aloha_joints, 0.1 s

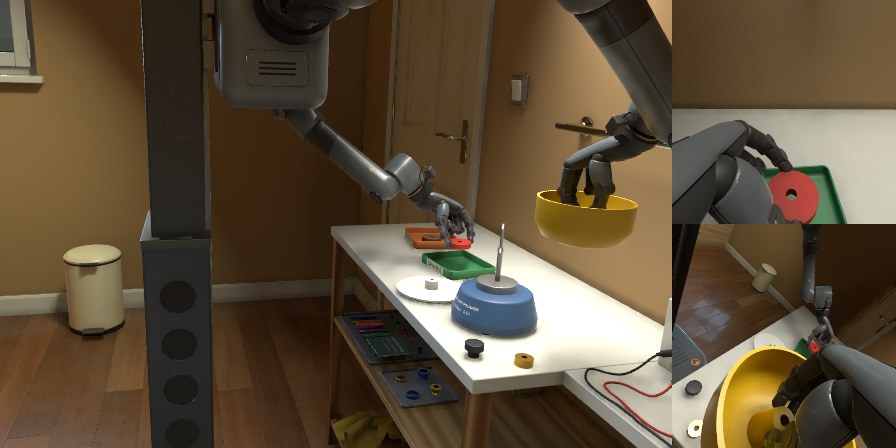R joints 86 73 -122 81 -21 58 63, 522 -262 1030, 0 0 -100, -20 98 0, 21, tips 18 26 124, 25 64 125, 6 65 125, -14 42 56. L joints 11 55 -55 89 0 -19 112, 549 242 839, 16 -52 -84, -93 -37 6, 30, tips 15 -14 123, 26 -78 125, 6 -44 68, -13 -40 60. Torso joints 801. Base. Camera -82 -1092 1248, 23 94 -25, 97 -22 3
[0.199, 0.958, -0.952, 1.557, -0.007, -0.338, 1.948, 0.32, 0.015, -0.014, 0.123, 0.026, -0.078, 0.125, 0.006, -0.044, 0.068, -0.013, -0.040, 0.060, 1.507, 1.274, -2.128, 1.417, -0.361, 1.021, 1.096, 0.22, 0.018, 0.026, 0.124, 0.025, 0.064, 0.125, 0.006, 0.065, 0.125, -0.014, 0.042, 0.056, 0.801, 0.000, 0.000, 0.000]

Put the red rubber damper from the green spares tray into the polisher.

[0.272, 1.064, -1.029, 1.719, 0.049, -0.405, 1.964, 0.16, 0.019, -0.031, 0.121, 0.025, -0.063, 0.122, 0.006, -0.044, 0.066, -0.013, -0.041, 0.058, 1.507, 1.274, -2.128, 1.418, -0.361, 1.020, 1.096, 0.07, 0.020, 0.051, 0.116, 0.024, 0.051, 0.121, 0.006, 0.050, 0.118, -0.013, 0.042, 0.057, 0.802, 0.000, 0.000, 0.000]
